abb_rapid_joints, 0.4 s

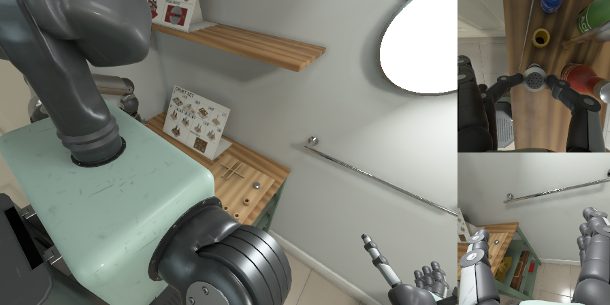R joints -30 25 67 125 -69 13 155, 408 -462 353, 91 35 -21, 30 -92 -25, 126, tips 0 -75 145, 23 74 147, 0 74 147, -23 74 147. L joints 92 86 -119 86 -64 -18 -92, 372 692 120, -1 34 -94, 100 -4 -3, 30, tips 0 26 145, 23 -89 140, 0 -22 145, -23 -78 145. Torso joints 843. Base. Camera -4 -272 851, 58 45 -68, 64 -76 4
T_ROB_R: MoveAbsJ [-29.6,24.5,67.1,125.0,-68.7,13.3,154.7], vmax, fine, tool0;
T_ROB_R: g_MoveTo 126.1;
T_ROB_R: Set_thumb [0.0,-75.3,145.1];
T_ROB_R: Set_index [23.0,73.7,146.7];
T_ROB_R: Set_middle [0.0,73.7,146.7];
T_ROB_R: Set_ring [-23.0,73.7,146.7];
T_ROB_L: MoveAbsJ [92.0,85.7,-119.0,86.3,-63.9,-17.8,-91.7], vmax, fine, tool0;
T_ROB_L: g_MoveTo 30.1;
T_ROB_L: Set_thumb [0.0,26.2,144.7];
T_ROB_L: Set_index [23.0,-88.6,140.3];
T_ROB_L: Set_middle [0.0,-21.6,145.4];
T_ROB_L: Set_ring [-23.0,-77.7,145.3];
Set_torso [842.7];
Set_base [0.0,0.0,0.0];

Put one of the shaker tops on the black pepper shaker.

T_ROB_R: Set_index [23.0,73.6,146.8];
T_ROB_R: Set_middle [0.0,73.6,146.8];
T_ROB_R: Set_ring [-23.0,73.6,146.8];
T_ROB_L: MoveAbsJ [90.5,85.2,-119.7,85.9,-61.2,-17.5,-91.4], vmax, fine, tool0;
T_ROB_L: g_MoveTo 15.0;
T_ROB_L: Set_thumb [0.0,16.8,142.4];
T_ROB_L: Set_index [23.0,-88.8,140.2];
T_ROB_L: Set_middle [0.0,-8.7,141.3];
T_ROB_L: Set_ring [-23.0,-77.6,145.3];
Set_base [0.0,0.1,0.0];
